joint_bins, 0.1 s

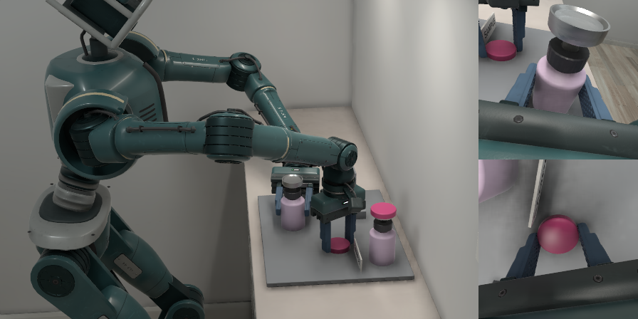R joints 104 32 -125 82 -73 65 102, 532 -205 26, 0 0 -100, -86 -51 0, 51. L joints 78 23 -109 84 1 32 -111, 441 -108 56, -13 -96 -26, -99 13 0, 53. Torso joints 345. Base. Camera 362 -1681 928, -2 90 -43, 100 0 -4

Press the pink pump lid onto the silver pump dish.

130 129 129 129 129 130 128 95 128 128 128 128 128 128 128 101 128 128 128 128
